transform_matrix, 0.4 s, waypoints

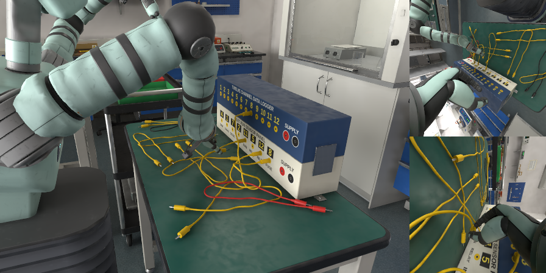R 537 38 58, 64 3 -77, 1 100 5, 1, tips 14 30 104, 14 50 106, 6 38 53. L 463 350 402, 64 28 -71, 0 93 37, 8, tips 12 -25 104, 13 -54 105, 6 -37 63. Base. Camera 218 -733 458, 31 87 -39, 94 -34 -1
right matrix: -0.768 0.006 0.640 0.537 0.034 0.999 0.031 0.038 -0.639 0.045 -0.768 0.058; gripper: 0.001; thumb: 0.014 0.030 0.104; index: 0.014 0.050 0.106; middle: 0.006 0.038 0.053
left matrix: -0.765 0.001 0.644 0.463 0.239 0.929 0.283 0.350 -0.598 0.371 -0.711 0.402; gripper: 0.008; thumb: 0.012 -0.025 0.104; index: 0.013 -0.054 0.105; middle: 0.006 -0.037 0.063
base: 0.000 0.000 0.000

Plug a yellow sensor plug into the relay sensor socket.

right matrix: -0.767 0.006 0.642 0.586 0.034 0.999 0.032 0.038 -0.641 0.046 -0.766 0.055; gripper: 0.000; thumb: 0.015 0.044 0.099; index: 0.016 0.036 0.100
left matrix: -0.765 0.001 0.644 0.462 0.239 0.929 0.283 0.350 -0.598 0.371 -0.711 0.402; gripper: 0.009; thumb: 0.012 -0.024 0.105; middle: 0.006 -0.036 0.061
